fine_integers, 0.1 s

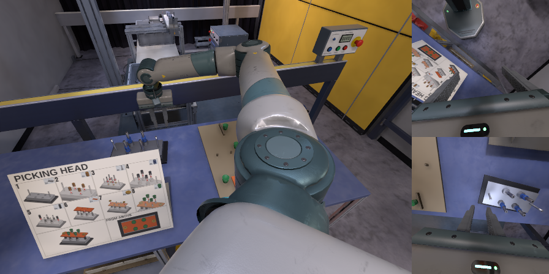R 566 -552 166, 8 -10 -99, 79 62 0, 35. L 498 155 367, 0 0 -100, 0 100 0, 128. Base. Head -62 45. Camera 94 -74 721, 33 -63 -70, -89 -46 0
56624,-55172,16649,13262,27234,-792,3467,49828,15451,36655,1,-31392,-12,12800,0,0,0,-10888,7785

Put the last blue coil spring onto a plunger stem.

52305,-60612,16100,14616,26412,-1026,3467,49809,15450,36665,0,-31409,-5,12800,1,2,2,-10880,7785
